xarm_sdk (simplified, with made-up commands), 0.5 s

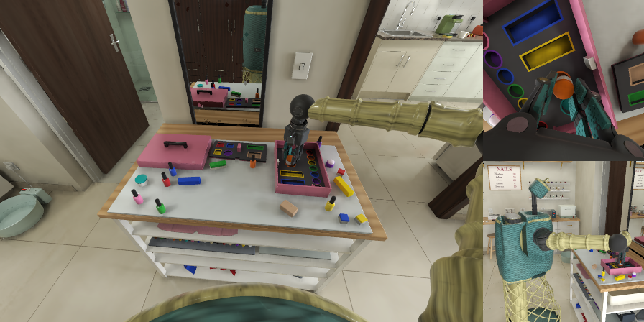R 727 -299 67, -1 0 -100, 80 60 -1, 33. Base. Head -7 43. Camera 133 -11 617, 73 -9 -68, -12 -99 0
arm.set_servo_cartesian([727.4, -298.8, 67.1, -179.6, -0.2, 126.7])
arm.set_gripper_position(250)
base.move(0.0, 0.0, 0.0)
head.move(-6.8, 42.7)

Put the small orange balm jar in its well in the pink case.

arm.set_servo_cartesian([723.6, -301.7, 57.2, -179.6, -0.2, 126.7])
arm.set_gripper_position(207)
